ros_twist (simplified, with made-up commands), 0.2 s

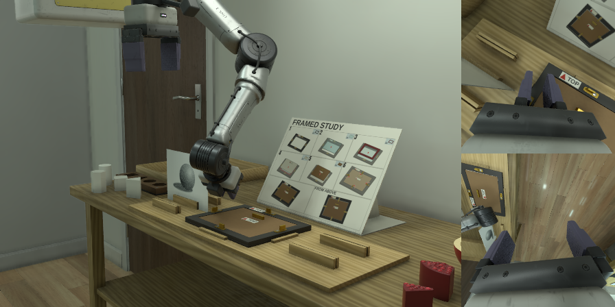R 506 -73 1150, 1 3 -100, 39 -92 -2, 94. L 309 251 828, -43 65 -63, 88 44 -15, 22. Base. Camera 1354 -549 1140, -78 60 -16, 61 79 0

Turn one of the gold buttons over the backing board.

right_twist: {linear: {x: 0.000, y: 0.000, z: 0.000}, angular: {x: 0.00, y: 0.00, z: 0.00}}
right_gripper: {position: 0.094}
left_twist: {linear: {x: 0.001, y: -0.107, z: -0.014}, angular: {x: 0.18, y: -0.38, z: -1.25}}
left_gripper: {position: 0.022}
cmd_vel: {linear: {x: 0.000, y: 0.000}, angular: {z: 0.00}}
